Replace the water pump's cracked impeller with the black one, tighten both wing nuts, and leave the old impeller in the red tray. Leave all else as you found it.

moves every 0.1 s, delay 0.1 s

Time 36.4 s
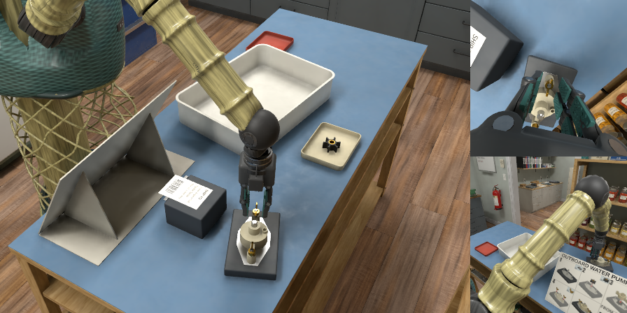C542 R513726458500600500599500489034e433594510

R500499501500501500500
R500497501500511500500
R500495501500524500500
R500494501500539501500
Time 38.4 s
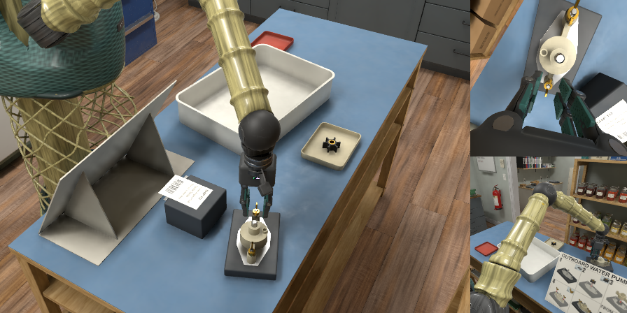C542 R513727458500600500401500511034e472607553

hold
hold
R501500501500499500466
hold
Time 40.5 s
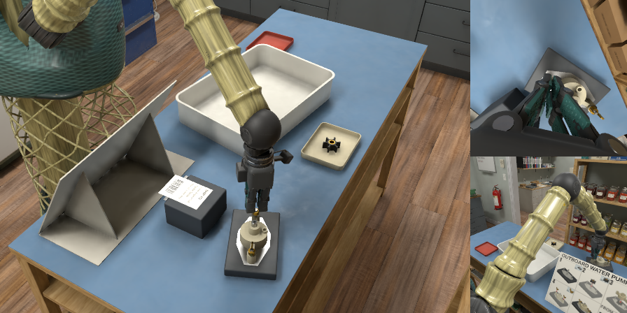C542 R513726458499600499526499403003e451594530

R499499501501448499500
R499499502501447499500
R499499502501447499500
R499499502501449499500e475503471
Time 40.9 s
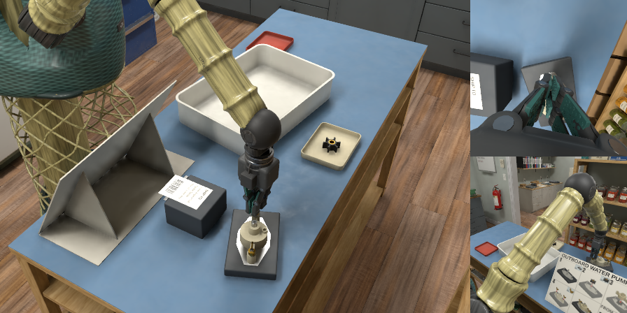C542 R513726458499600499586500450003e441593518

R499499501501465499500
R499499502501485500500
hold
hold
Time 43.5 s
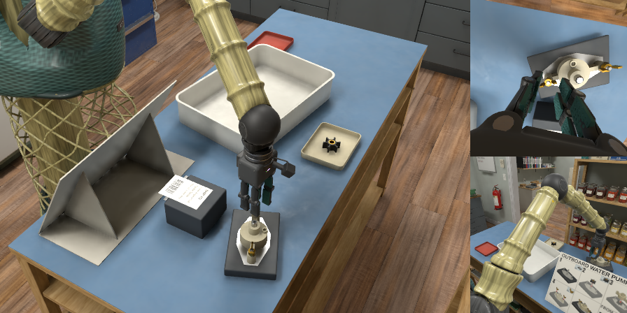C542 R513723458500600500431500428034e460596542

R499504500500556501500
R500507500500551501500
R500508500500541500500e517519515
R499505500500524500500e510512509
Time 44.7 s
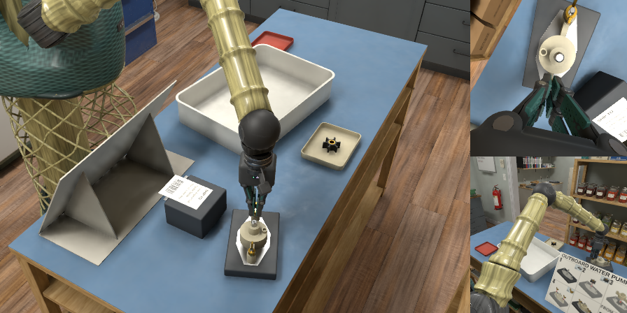C542 R513726458500600500401500512003e472607554

hold
R500499500500495500500
R500499500500476500500
R500499500500457499500
R500499500500449499500e482483480
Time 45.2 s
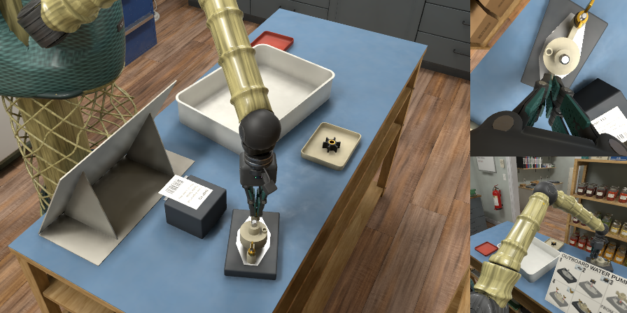C542 R513726458499600500400499496003e471606552

R500499500500448499500
R501499500500447499500
R501499500500447499500e478486476
R501499501500447499500
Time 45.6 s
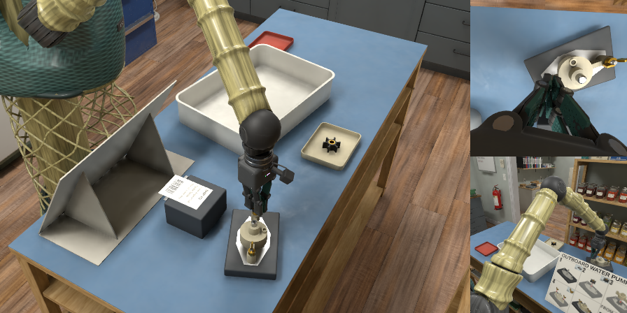C542 R513726458499600500431499428003e463599543

R501499501500448499500
R501499501501447499500
R501499501501447499500e474492472
R501499501501447499500
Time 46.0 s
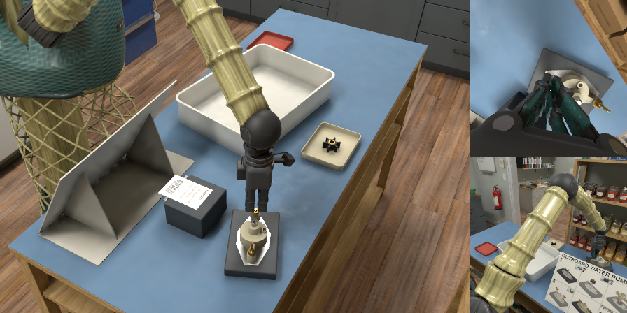C542 R513726458499600500513500401003e453594532

R501499501501448499500
R501499501501447499500e474497471
R500499501501448498500
R501499502501448498500
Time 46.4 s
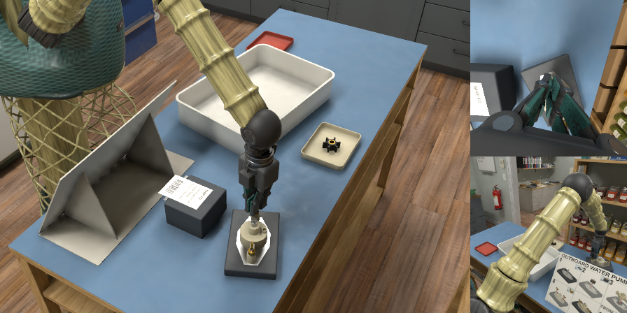C542 R513726458499600499579500439003e443593521

R501498502501453499500
R501498502502471499500
hold
hold
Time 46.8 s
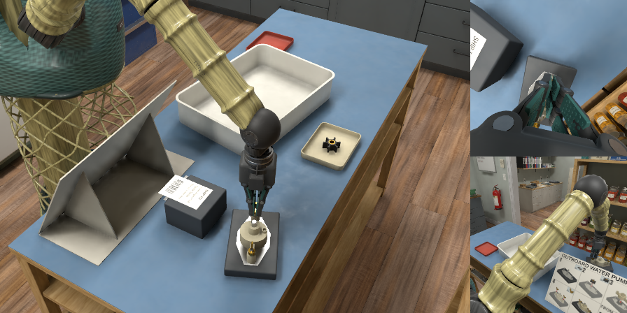C542 R513726458500600499599500489003e434593511

R500499501500500500500
hold
hold
hold
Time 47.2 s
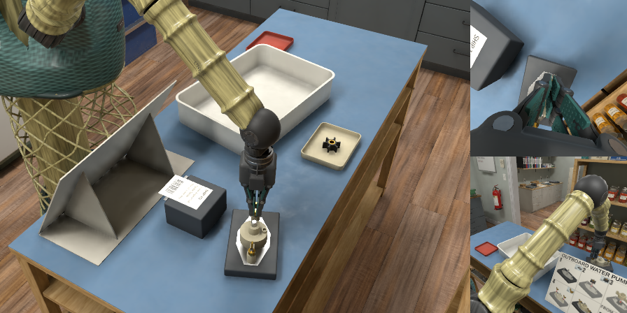C542 R513726458500600499599500490003e433593510

hold
R500499501500500500500
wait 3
R500499501500500500528
R501499501501501500500
R501498501
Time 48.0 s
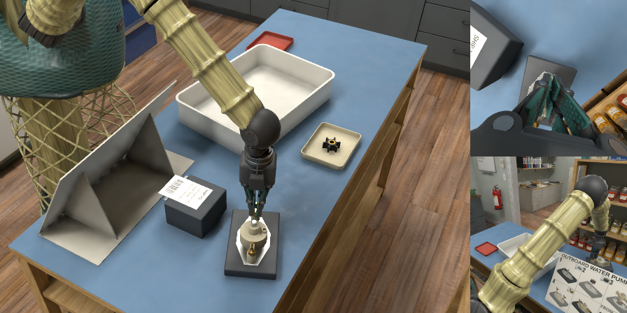C542 R513726458500600499599500490011e433593510

R500499501
R499499501500504499500
R499497501500516500500
R500495501500530500500
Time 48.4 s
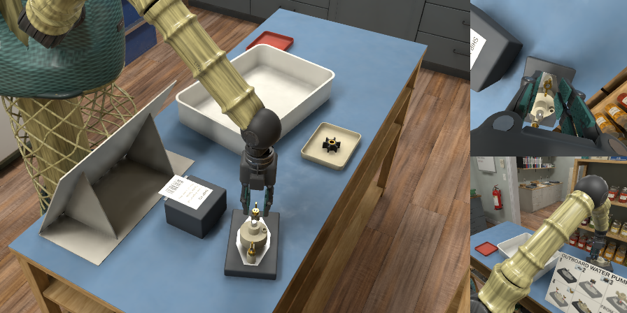C542 R513726458500600500599500487034e433593510

R501494501500544500500
R500493501500553501500
R499494501500556501500e527497534
R500496501500558501500
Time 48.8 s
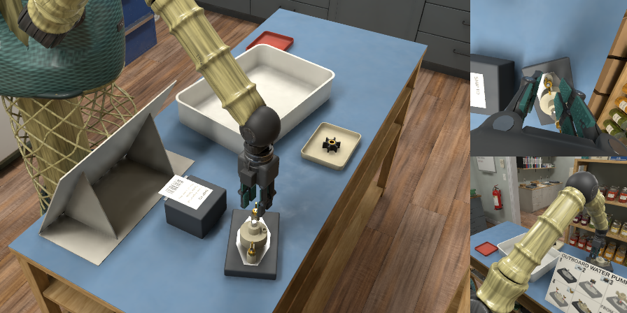C542 R513724458500600500574500433034e440591519

R500498501500557501500
R500499500499557500500
R499500500499557500500e528509531
R500499500500557501500
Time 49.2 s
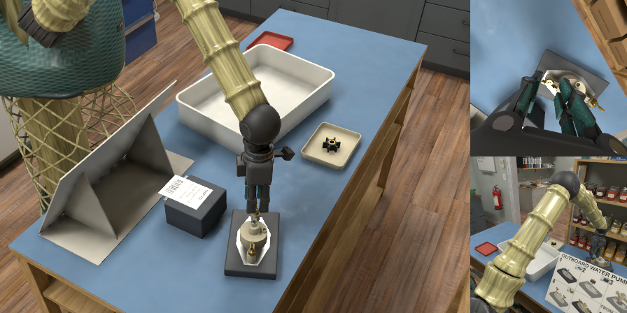C542 R513723458500600500497500400034e451592533

R500499501500557501500
R500500500500558501500
R500502500500558500500e525518526
R500505500500556500500
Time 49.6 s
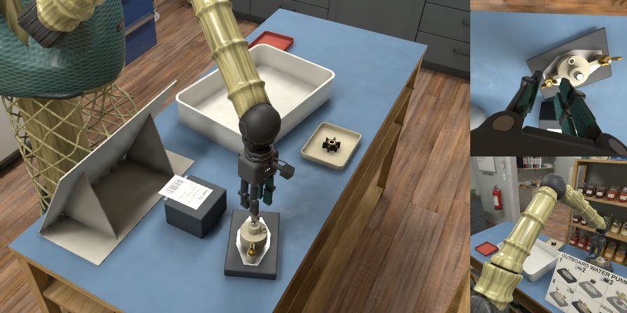C542 R513723458500600500422500437034e462598545

R500508501500550501500
R499508500500539501500e517519515
R500504500500522500500
R500501501
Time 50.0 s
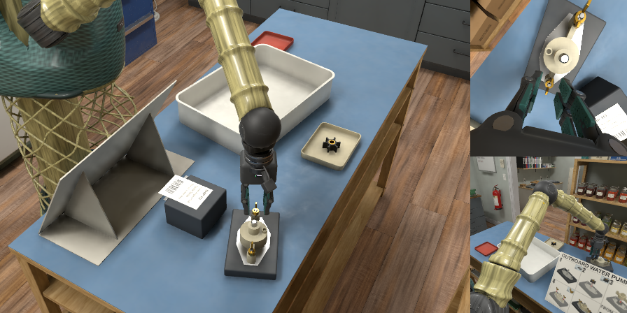C542 R513726458500600500400500505034e471606553

hold
hold
R500500500500500500466
hold
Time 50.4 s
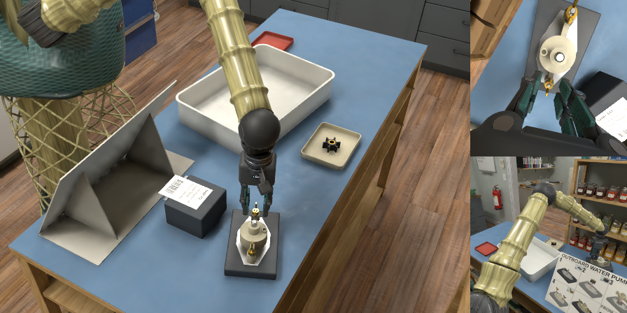C542 R513726458500600500401500511034e472607554

hold
R500499501
hold
hold
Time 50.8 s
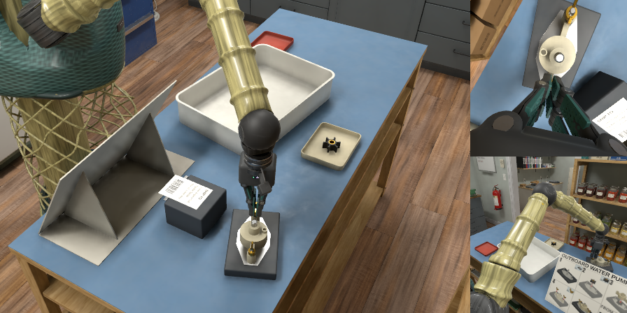C542 R513726458500600500401500511003e472607554

R500498501500493500500
R499498501500474500500
R499498501500456499500
R499498501500448499500e481482480
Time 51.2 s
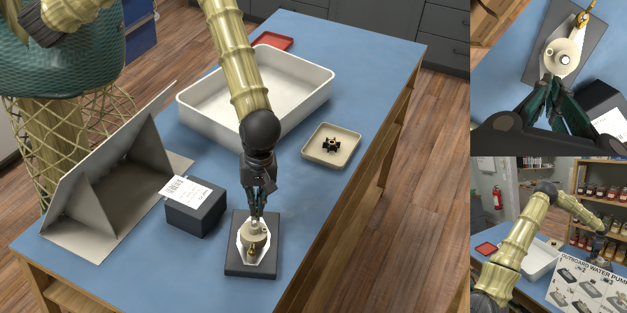C542 R513726458500600500401500486003e470605552

R499498501500447499500
R499498502500447499500
R499498502500447499500
R499498502500447499500e477487476
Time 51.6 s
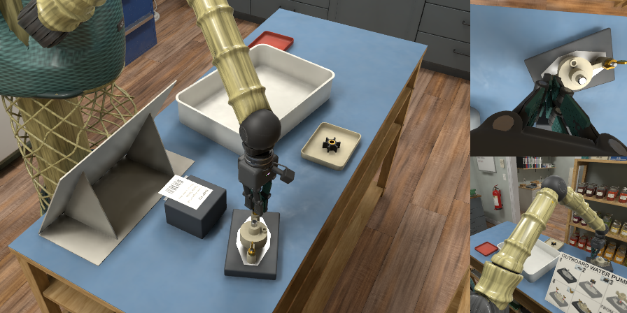C542 R513726458499600500440499420003e462598542

R499498502500447499500
R499498502500447499500
R499498502501447499500
R499498502501447499500e474494471
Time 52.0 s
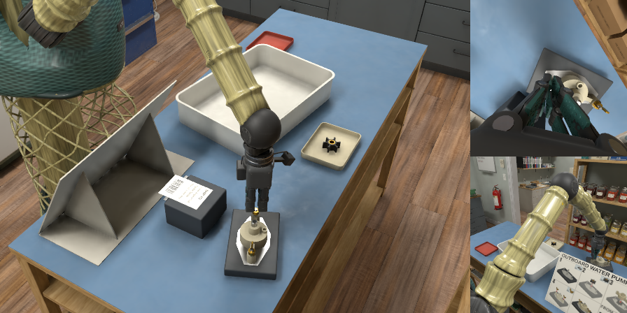C542 R513726458499600499514499401003e452594532

R499498502501447499500
R499498502501447499500
R499498502501447499500
R499498502501447499500
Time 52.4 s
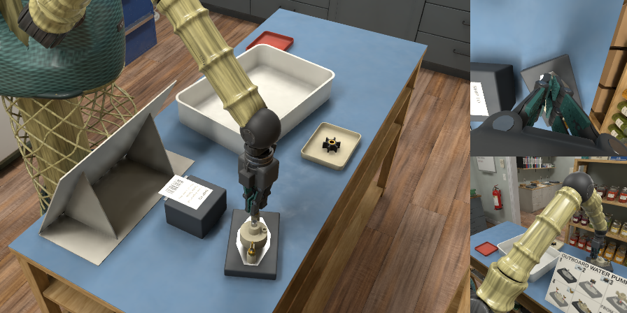C542 R513726458499600499580500440003e442592520

R499498502501454500500e477504474
R499498502501473500500
hold
hold
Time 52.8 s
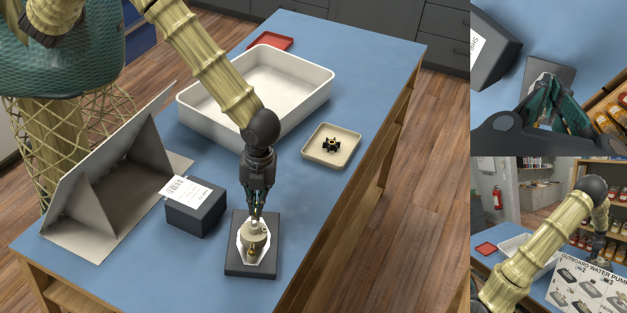C542 R513726458500600499599500489003e434593511

R500499501500500500500
hold
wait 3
R499498501500500500528
R499498501501500500500
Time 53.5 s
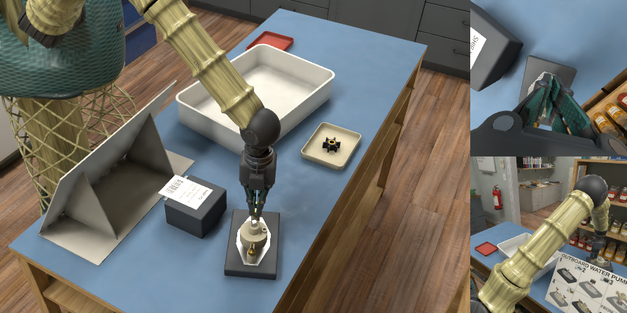C542 R513726458500600499599500489003e433593511

hold
R500499501
hold
hold
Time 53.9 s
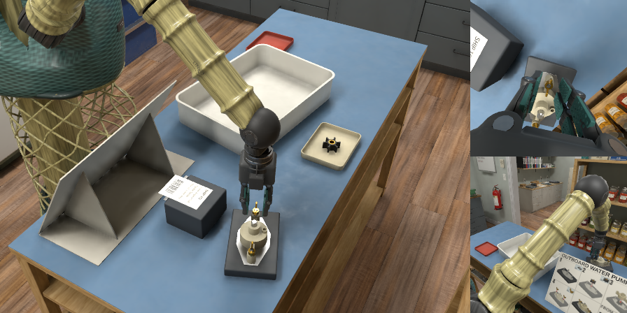C542 R513726458500600500599500489034e433593510

R499498501500507500500
R499497501500520500500
R500495501500535500500
R500493501500547500500
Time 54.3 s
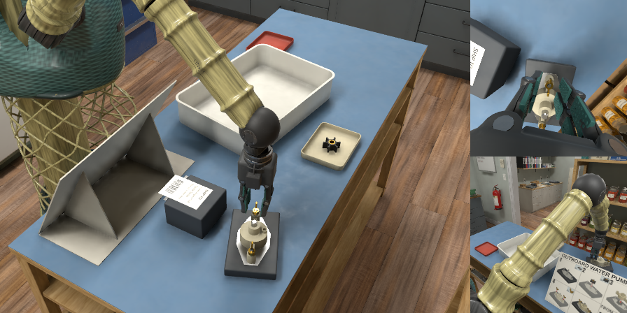C542 R513725459500600500595500469034e434592512

R500493501500554500500
R500495501500557500500e528498534
R500497500500558501500
R500499501500558501500
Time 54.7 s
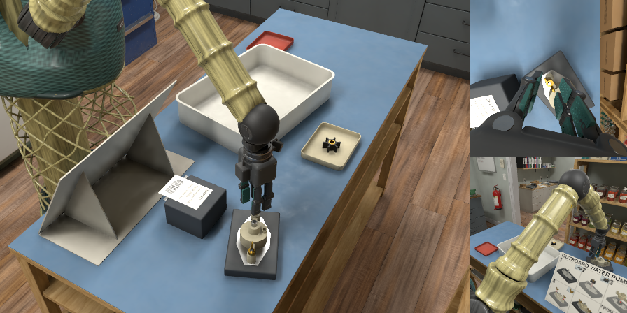C542 R513723459500600500543500410034e443590524

R500499500500558501500
R500499500500558500500
R500499501500557500500e527512530
R499500501500557501500
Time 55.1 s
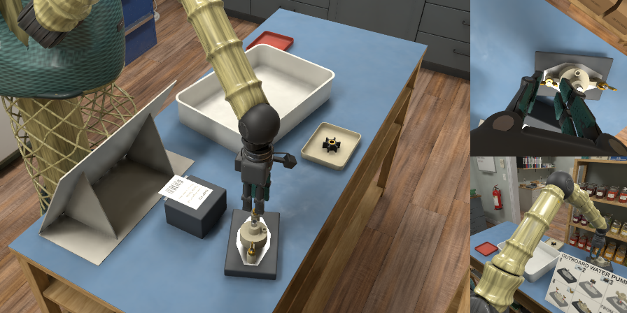C542 R513722458501600500459500409034e455593537

R500501500500557501500
R500502500500557501500
R500505500500554501500e524521523
R500508500500548500500e522522520
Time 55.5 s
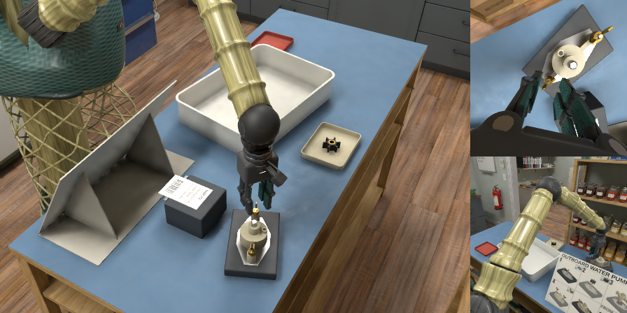C542 R513723459500600500408500461034e466600548

R500508501500535500500e515516513
R499504500500516500500e506507505
Re501501501
hold
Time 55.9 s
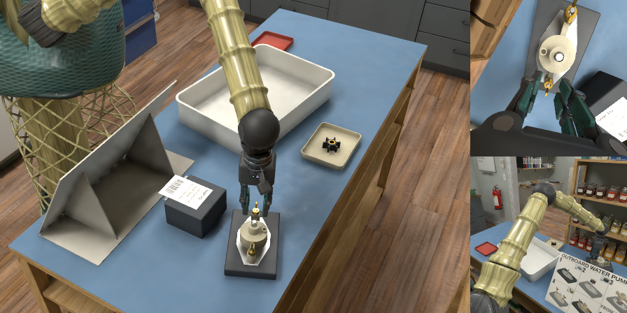C542 R513726459500600500401500511034e472607554

hold
R500499501500500500466
hold
hold
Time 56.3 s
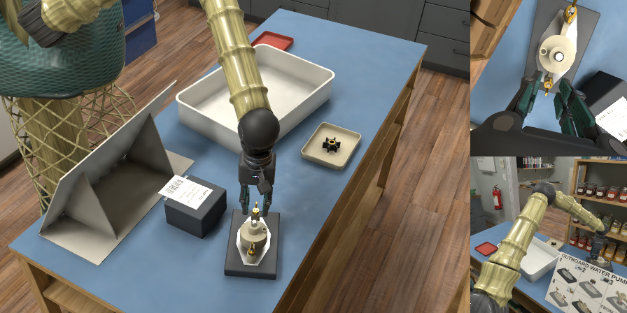C542 R513726459500600500401500511034e472607554

hold
hold
hold
R500499501500488500500
R500499500499467500500
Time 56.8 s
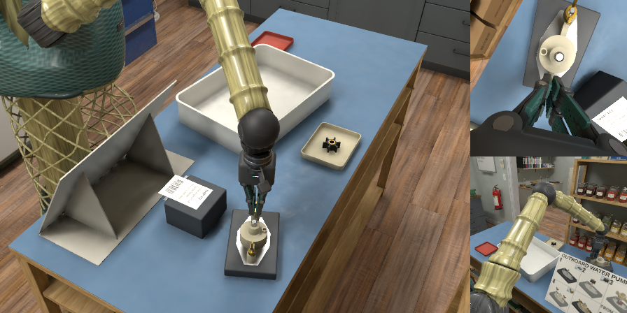C542 R513726459500600500401500511003e472607554

R500499500499453500500
R500499500500448499500
R500499500500448499500e479484478
R500499500500448499500
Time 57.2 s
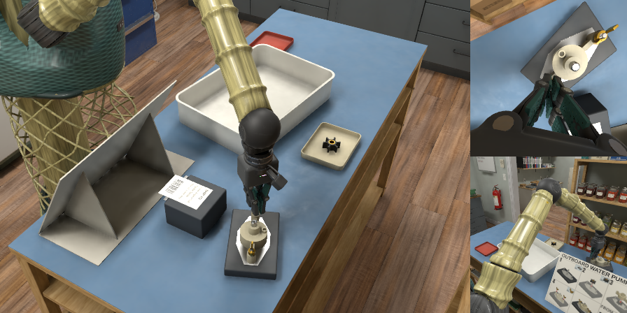C542 R513726459499600500412499452003e465601546

R500499501500447499500
R500499501500447499500
R500499501500448499500e476490474
R500499501501447499500
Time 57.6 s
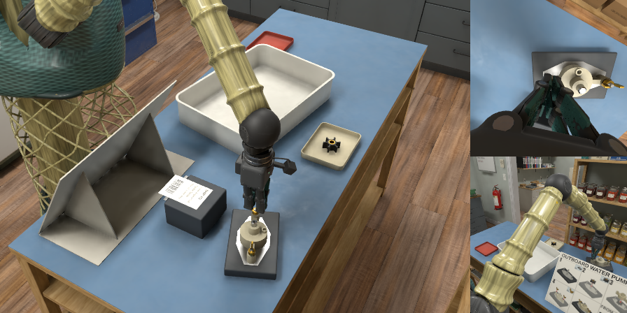C542 R513726458499600499462499407003e456595536

R500499501501447499500
R500499501501447499500e474494471
R500499501501448499500
R500499501501448499500
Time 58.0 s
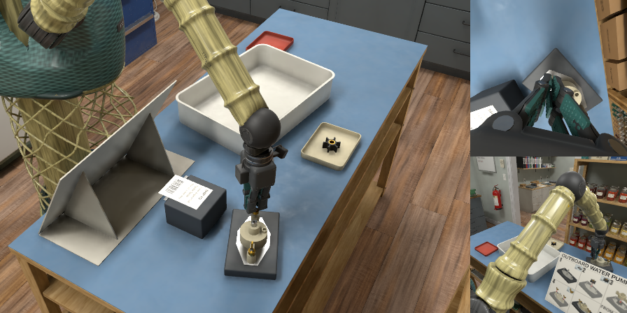C542 R513726458499600499548500412003e446592525

R500499501501448499500
R500499501501447499500e474503470
R500499501501459499500
R500499501501480499500
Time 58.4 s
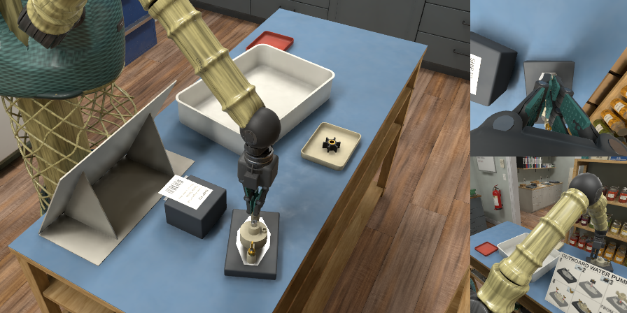C542 R513726458499600499596500471003e436592513

hold
hold
R500499501501500500528
hold
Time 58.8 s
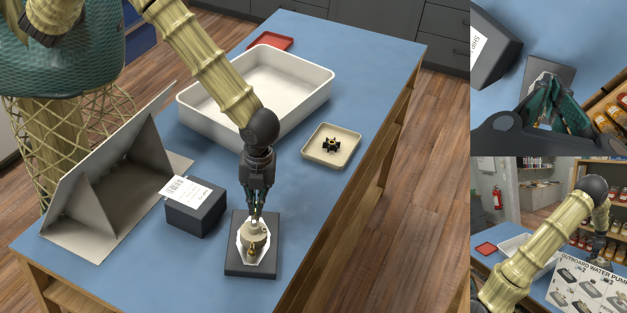C542 R513725458500600499599500489003e433593510

hold
R500499501
R500499501501502500500
R500497501500513500500
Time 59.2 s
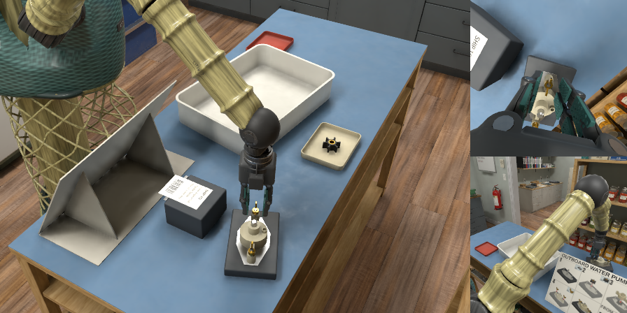C542 R513725458500600499599500489034e433593510

R499496501500527500500
R500494502500542500500
R500493501500552501500e525495532
R500494501500556501500e528497535
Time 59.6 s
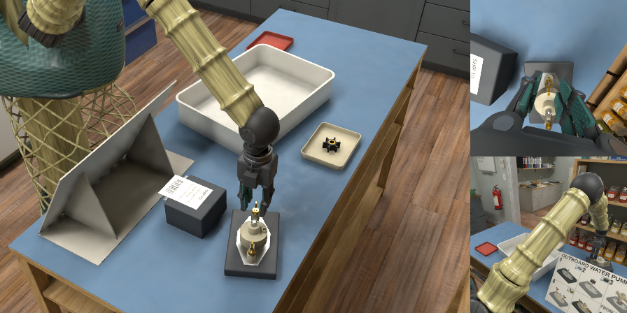C542 R513724458500600500588500453034e437591515

R500496501500558501500e527500533
R500498500500558501500e526503531
R500499500500557500500
R500500500500557500500e527508531
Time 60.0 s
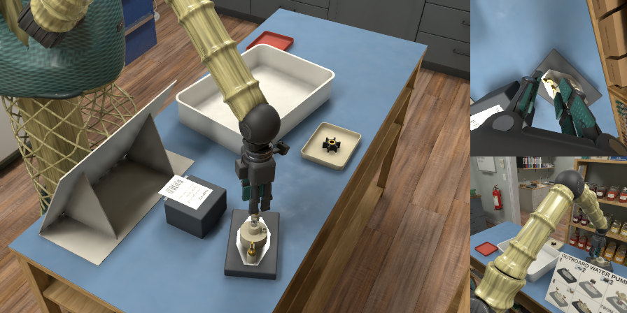C542 R513722458500600500523500403034e448591529

R499499501500557501500
R500499501500558501500
R500500501500557501500
R500502500500557501500
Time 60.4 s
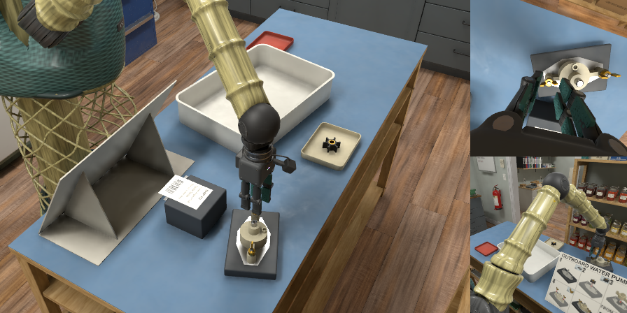C542 R513722458500600500441500419034e459595542

R500504500500557501500e525521526
R500506501500552500500e523522523
R500508501500543500500
R500505500500526500500
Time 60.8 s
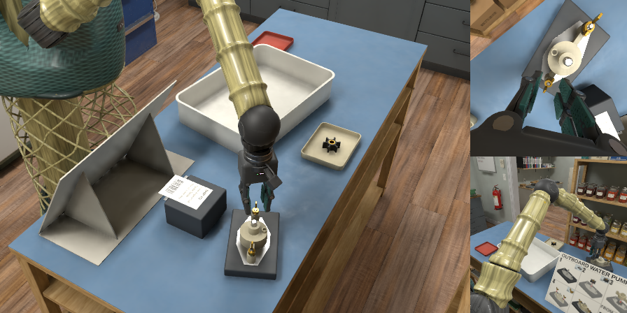C542 R513724459500600500401500488034e469604552

R499502500
hold
hold
hold
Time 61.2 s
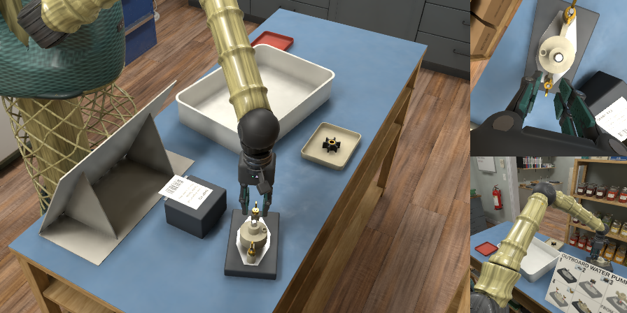C542 R513726458500600500401500512034e472607554

hold
R500500500500500500466
hold
hold
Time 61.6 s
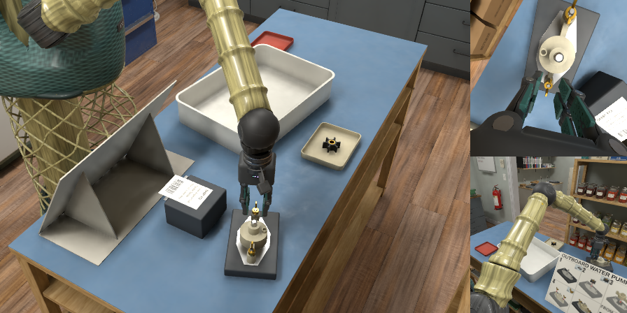C542 R513726458500600500401500511026e472607554

R500499501
hold
hold
R500499501499488500500
R500499501499466500500
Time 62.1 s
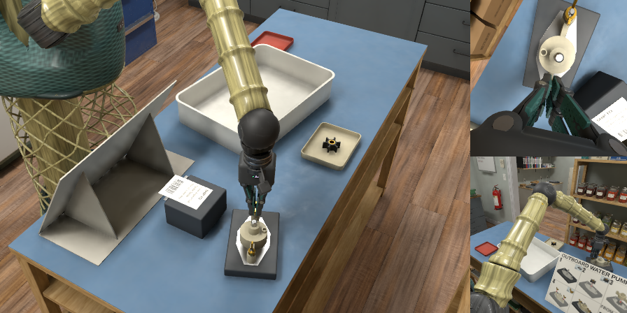C542 R513726458500600500401500511003e472607554

R500499501500449500500e483483481
R500498501500443499500
R500498501500444499500
R500498502500444499500e476484475
